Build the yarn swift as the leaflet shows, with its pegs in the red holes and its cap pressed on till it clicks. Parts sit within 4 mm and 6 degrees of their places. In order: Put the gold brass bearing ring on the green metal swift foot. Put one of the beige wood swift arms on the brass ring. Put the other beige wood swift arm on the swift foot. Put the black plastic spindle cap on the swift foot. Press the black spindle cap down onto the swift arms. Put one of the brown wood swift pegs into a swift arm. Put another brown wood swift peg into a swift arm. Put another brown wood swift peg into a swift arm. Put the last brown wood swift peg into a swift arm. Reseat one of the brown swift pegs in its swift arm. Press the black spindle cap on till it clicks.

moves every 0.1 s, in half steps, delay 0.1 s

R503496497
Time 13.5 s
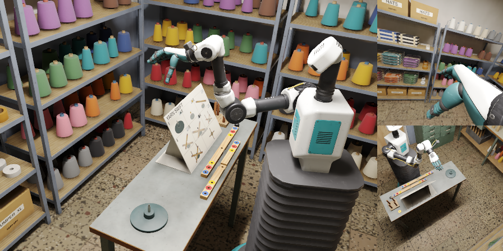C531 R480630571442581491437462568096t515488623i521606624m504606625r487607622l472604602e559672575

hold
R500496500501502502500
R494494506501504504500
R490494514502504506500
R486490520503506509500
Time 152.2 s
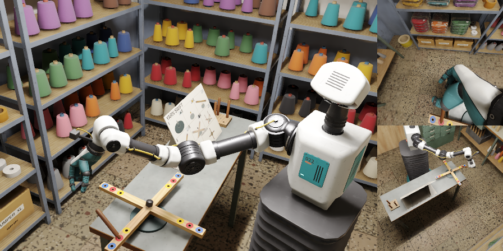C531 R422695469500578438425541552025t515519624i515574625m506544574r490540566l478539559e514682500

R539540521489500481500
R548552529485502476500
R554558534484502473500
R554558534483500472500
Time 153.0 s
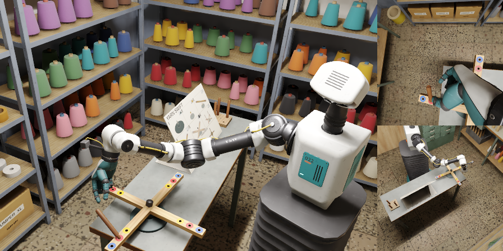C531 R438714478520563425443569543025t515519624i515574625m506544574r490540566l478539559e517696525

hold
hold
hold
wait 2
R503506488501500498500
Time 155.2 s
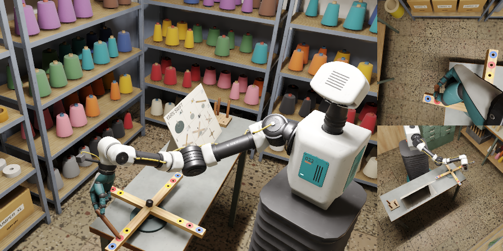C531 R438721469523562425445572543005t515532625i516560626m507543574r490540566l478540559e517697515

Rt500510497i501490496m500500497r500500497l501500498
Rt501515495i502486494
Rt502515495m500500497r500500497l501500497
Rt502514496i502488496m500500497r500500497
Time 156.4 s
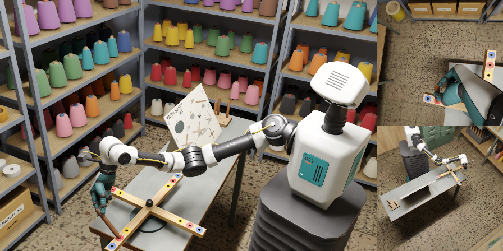C531 R438720469520565427442568544003t515533624i516559626m507544566r490541559l479541553e518698516

R522482486514498522500
R524480485515498524500
R526480483517498526500
R527482482518498527500
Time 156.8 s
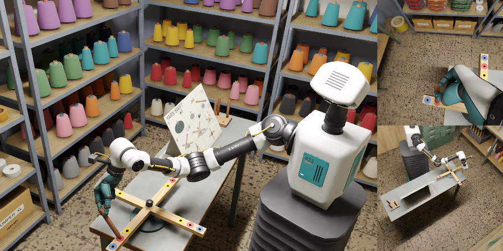C531 R442717466509575435432553551003t515533624i516559626m507544566r490541558l478541553e521704516

R529484481518498527500
R529486481518498527500t501508498r500501500
R529488481518498527500t500507498
R529490481517498526500t500508498i501491497m500501499l500500499
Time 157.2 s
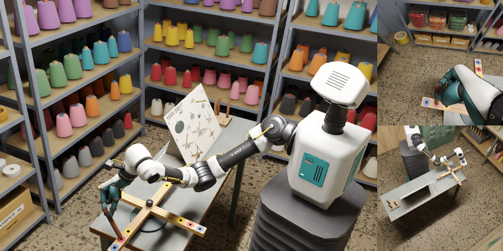C531 R447715463495584446423531555003t516533624i516559626m507544566r490542558l478541553e526711510

R529496481517498526500t500507498i501492497
R528498483516500523500
R524502485514500519500
R521502487511500517500i501492498r500500499
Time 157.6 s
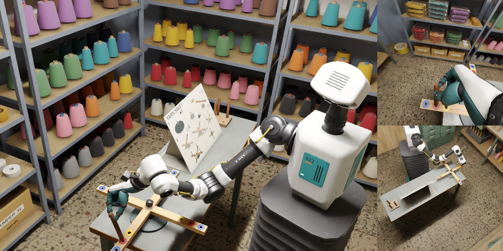C531 R452715459480587456419510557003t516534624i516559626m507545565r490542558l478541552e534719503

R516504491508500513500
R511504495504498508500
R507502497502498504500
R503502499
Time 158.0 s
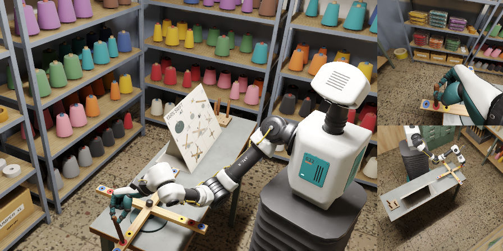C531 R454716458473588460418501557003t516534624i516559626m507545565r490542557l478541552e539723500

hold
hold
Rt499507498
Rt500508498i502490497m500500499
R504498501t499508498r500501499l500501500
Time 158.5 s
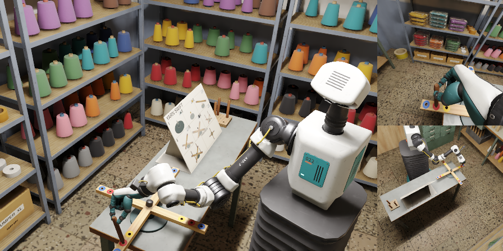C531 R454717458473588460418501557003t516534624i516559626m507545565r490542557l478541552e540723500

R508496498501500503500t499506498i501492497r500501500
R509492497503500507500t499507498l501500500
R513492494504500512500m500500501r500500501
R517494492506500513500
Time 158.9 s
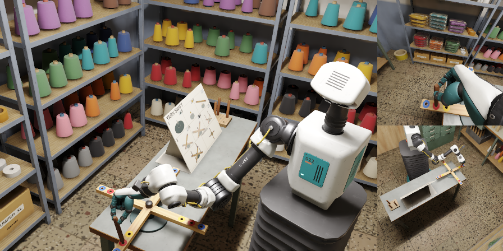C531 R455716457471587461418497557003t515533624i516559626m507545564r490543557l478541552e541724500

R519494493506500513500t500507498l500500501
R518494495506500513500
R514496497505500511500
R509498497503500507500
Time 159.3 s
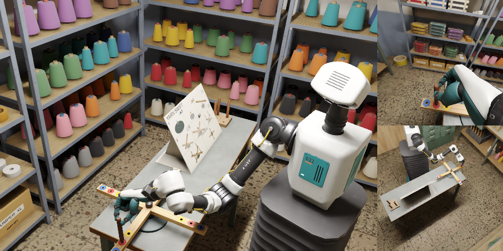C531 R458716456462586465418487556003t515533624i516559625m507545565r490543558l478541553e546727498

hold
hold
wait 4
R504498501
R504502501
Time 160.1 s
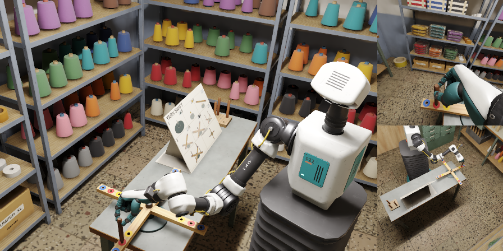C531 R458716456461585465419485556003t515533624i516559625m507545565r490543558l478541553e548728497

R504504501
R503506499
R503508499
R502508501t500508498i501491498
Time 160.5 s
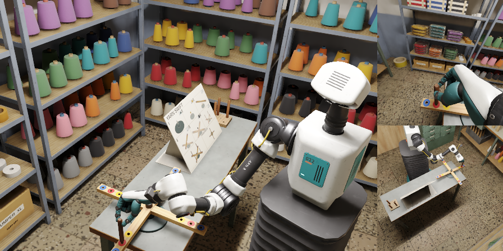C531 R458717456461585465419485556003t515534624i516559625m507545565r490543558l478541553e548728498

R502506501t500509497i501490497m500500499r500500499l500500499
R503502499t500501500i500499500
R504500501t500499502i500501502m499499509r500498508l501498507
R504498501
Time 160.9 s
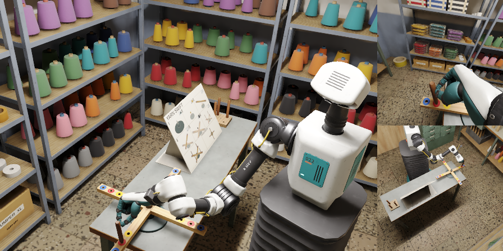C531 R458719456461585465419485556000t515539623i517552624m507545564r490543557l478541552e549729499

Rt500502501i500498501
Rt500505500
Rt500503499i500496499
Rt500501499i500498499
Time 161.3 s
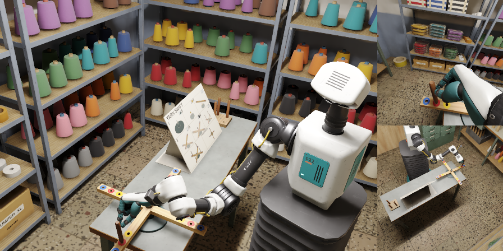C531 R458719456461585465419485556000t515539625i517552626m506544574r490541566l479539559e549729499

R505496503t500497499i499504500
R507496504t500493500i498511501
R507496504t500485500i498521501
R509492508i498522501
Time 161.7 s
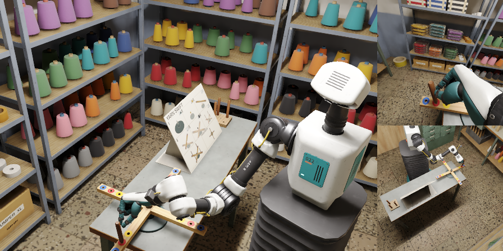C531 R459719457461585465419485556000t515536624i516552626m506544574r490541566l479539560e549729499

R512486515i499515499
R513476513499500497500i500504499
R508466506498500492500i500499499
R503460499498500489500t500499500
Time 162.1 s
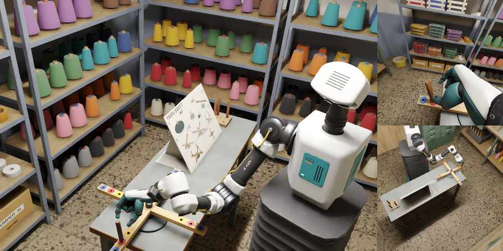C531 R460716459462586465418487556020t515523624i515572626m506544574r490541566l479539560e548729500

R502460497496500488500
R501470498497500491500
hold
R504494501
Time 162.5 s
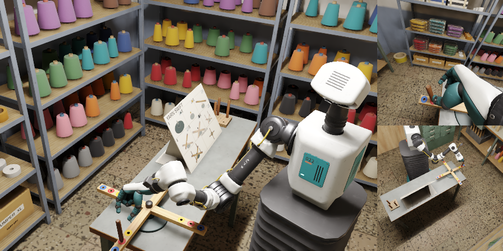C531 R460710459469587463418494556020t515522624i515571626m506544574r490541566l479539560e543725498

hold
hold
hold
hold
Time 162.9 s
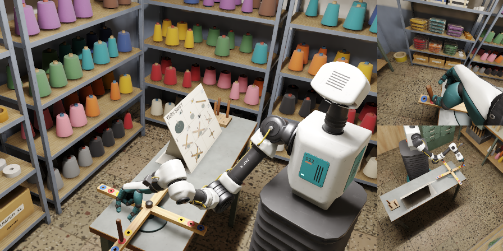C531 R461710459469587463418494556020t515522624i515571626m506544574r490541566l479539560e543725498

hold
hold
hold
hold
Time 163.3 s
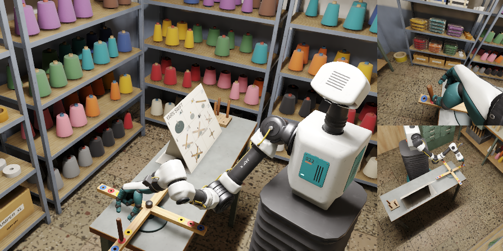C531 R461710459469587463418494556020t515522624i515571626m506544574r490541566l479539560e543725498

hold
hold
hold
hold
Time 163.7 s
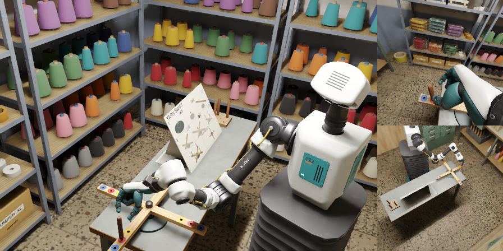C531 R461710459469587463418494556020t515522624i515571626m506544574r490541566l479539560e543725498

hold
hold
R498502492503500499500
R496508485504500501500t500501500i500498500
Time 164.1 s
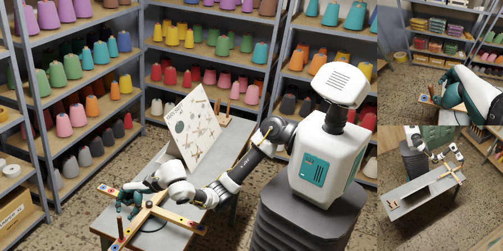C531 R460710458469588463418494556020t515522624i515571626m506544574r490541566l479539560e543725498

R494508484t501505499i501493499r500500499l500500499
R494506487t500501500i500498500r500499500l500500501
R496504488t500501500l500500501
R497504491r500500501
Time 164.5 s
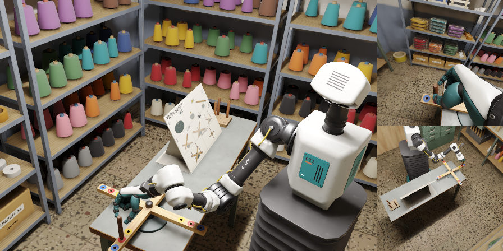C531 R458713455469588465418493556016t515524624i515568626m506544574r490540566l479539560e544724494

R499500494
Rl500500499
R503496499
Rt500505500i500494500
hold
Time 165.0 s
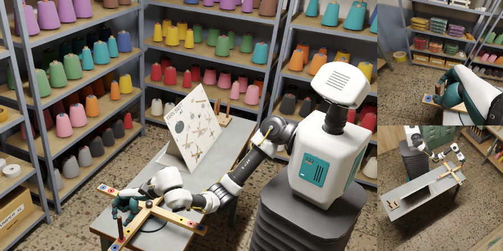C531 R458713454468588465418493556016t515525624i515568626m506544574r490540566l478539559e544724494

Ri500493499
Rt500504500i501493499
hold
Rt500504500i500496500
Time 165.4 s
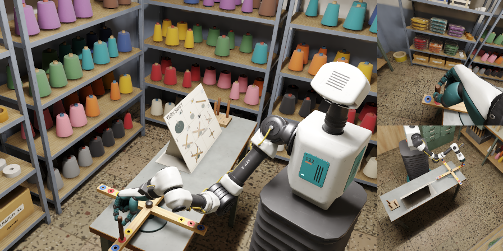C531 R458713454468588465418493556006t515530624i516560625m506544574r490540566l478539559e544724494

Rt500502499i500498499
Rt501508497i501493497m500500498r500500498l501500498
Rt501513496i502488495m500500497r500500497
Rt501513496i502488496m500500497r500500497l501500497
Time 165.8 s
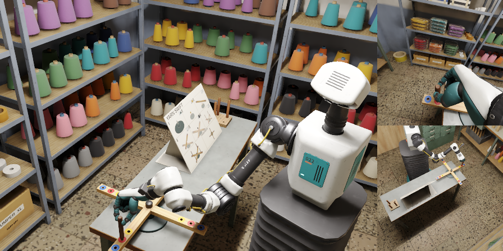C531 R458713454468588465418493556005t515531624i516558625m506544573r490540565l479539558e544724494

Rm500500497r500500497
Rm500500497r500500497l501500497
Rm500500497r500500497
Rm500500497r500500497l500500498
Rm500500497r500500497l500500498
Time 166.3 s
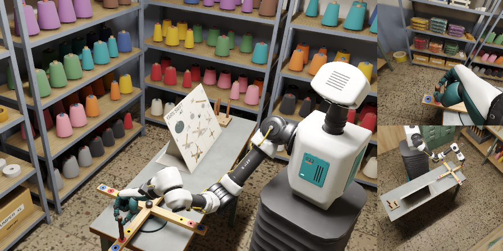C531 R458713454468588465418493556004t515532624i516558625m506544569r490540561l480539555e544724494

Rt501516495i502485494m500500497l500501498
R501500503498500499500t503526490i505476488m500500497r500501498
R499506504497500498500t504530487i506472485l500501499
R498508506495500497500t504531486i506471485m500500498l500501499
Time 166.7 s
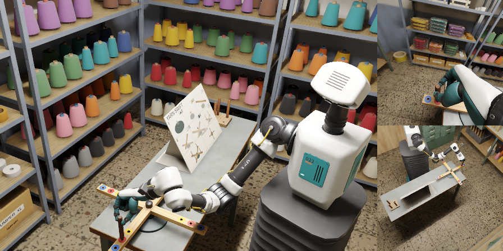C531 R458714454469588464418494556003t515532624i516557625m506545565r490540558l479540552e544724494

R498508506495500497500r499501499
R499508504496500495500l500501499
R499506504496500495500r499501499
hold
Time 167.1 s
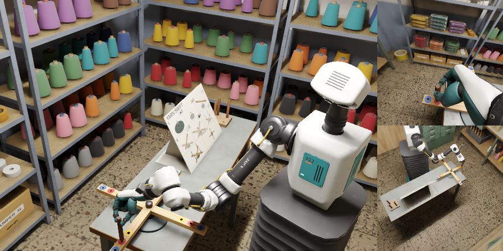C531 R457716455471588462417498556003t515533624i516557625m506545563r490541557l479541551e543724497

hold
Rr500501499
hold
R503498499
R503502499
R503504499
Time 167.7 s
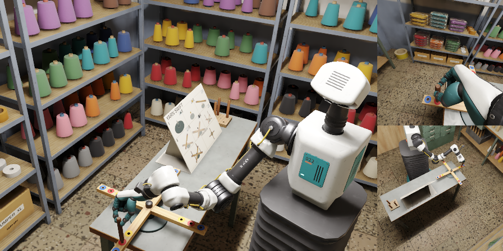C531 R457717456472588461418499557003t515533623i516557625m506545563r490543556l478542551e542724498

R503506499
R503508499503500499500
R504510501
R503512499
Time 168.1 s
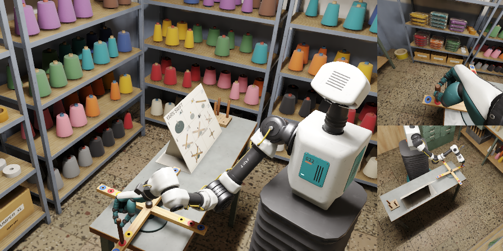C531 R457718456472588461418499557003t516533623i516557625m506545563r490543556l478542551e543725498

R502514501
R502516501
R504516501502500497500
R504518501
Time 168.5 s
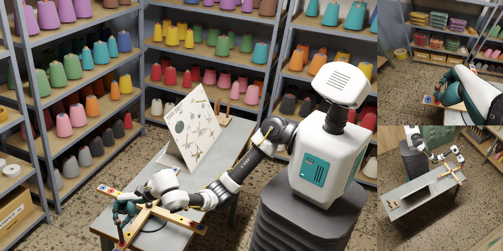C531 R456720456472588461418499557003t517533623i516557625m506545563r490543556l478542551e543725499

R503520499
R503522499t501530487
R501498498500500500500
R501494498501500498500
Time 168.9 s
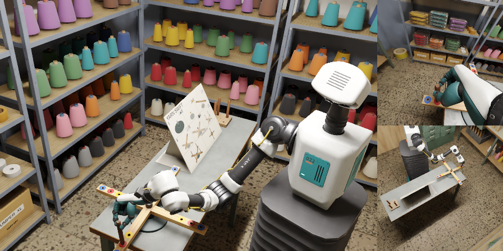C531 R456721456472588462418499557002t517533623i516557625m506545563r490543556l478542551e544726499

hold
R504500498
hold
hold
